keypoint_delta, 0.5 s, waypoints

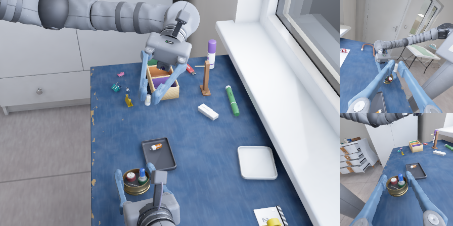R -76 656 530, -30 29 91, 95 4 30, 55. L -42 496 614, -27 16 -95, -95 -20 23, 9. Camera 713, 0 67 75, 100 0 0

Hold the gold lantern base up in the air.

R498526490513514499495510493 L507523501507491496489481499
